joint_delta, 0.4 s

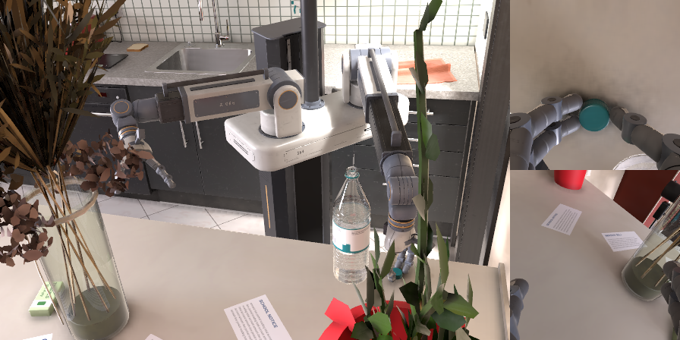R joints 102 92 50 61 -97 -24, 166 -651 213, 87 -8 -49, 10 -94 34, 126, tips 0 -75 146, 12 74 147, -12 74 147. L joints -31 85 240 0 -86 140, 612 -169 17, -1 1 -100, 32 -95 -1, 27, tips 0 23 145, 12 -20 146, -12 -22 147. Torso joints 680. Camera 1329 -844 918, -78 35 -52, 45 89 -9

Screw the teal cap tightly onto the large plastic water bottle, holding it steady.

L500500500500500500499t500502500i500506500m500499500
